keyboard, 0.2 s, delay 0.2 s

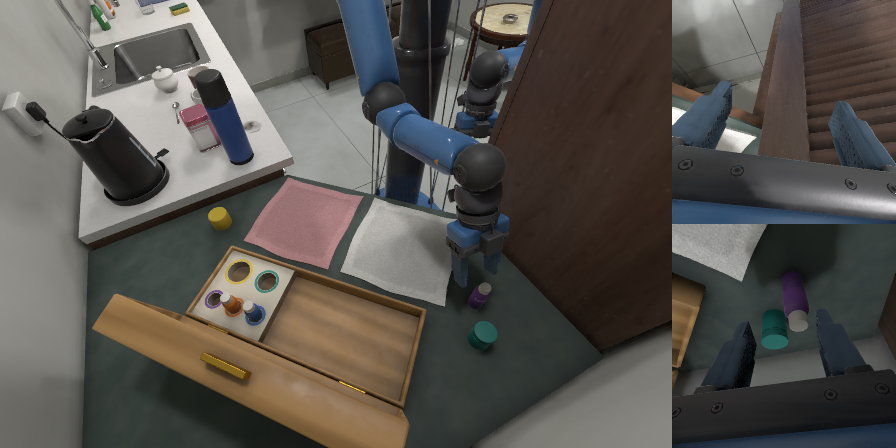R 226 562 283, 13 93 -35, 93 0 36, 58. L 313 597 641, -1 97 -26, 100 0 -3, 94. Base. Camera 673, -7 80 60, 100 9 0

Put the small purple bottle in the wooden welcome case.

-
